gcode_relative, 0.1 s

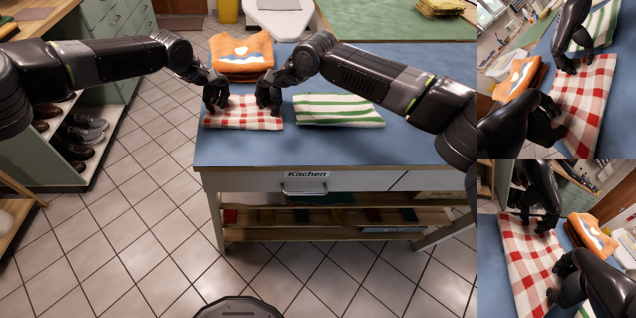R 650 -86 878, -2 -1 -100, 82 58 -3, 31, tips 15 24 124, 21 69 126, 4 70 125, -12 70 122, -28 71 109. L 657 64 878, -2 2 -100, -76 65 3, 21, tips 16 -30 123, 21 -65 125, 4 -68 125, -13 -62 122, -28 -64 109. Base. Head 0 46. Camera 126 0 1307, 62 0 -79, 0 -100 0

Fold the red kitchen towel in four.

T1 G91 G1 X-7.9 Y-0.1 Z0.2 A0.0 B0.0 C0.0 S31.5
T2 G91 G1 X-8.1 Y0.0 Z-0.5 A0.0 B0.0 C0.0 S22.6
